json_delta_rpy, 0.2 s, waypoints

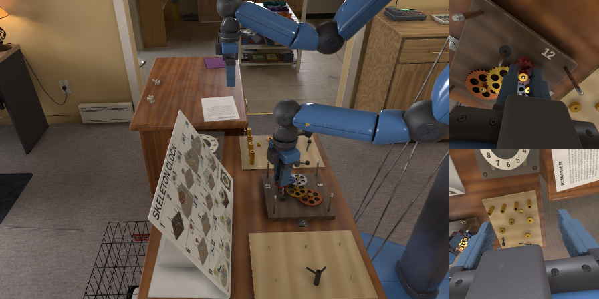R 614 -254 275, 0 0 -100, 0 -100 0, 94. L 474 38 70, 0 0 -100, 38 -92 0, 20. Base. Camera 644 834 752, 0 -81 -58, -100 2 -2

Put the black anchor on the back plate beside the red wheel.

{"right": {"position": {"x": 0.1, "y": 0.0, "z": 0.0}}, "left": {"position": {"x": -1.0, "y": 2.4, "z": 11.9}, "rotation": {"roll": 0.0, "pitch": 0.0, "yaw": 0.3}, "grip": 0.28}, "base": {"forward": 0.1, "left": -0.1, "turn_left": 0.0}}
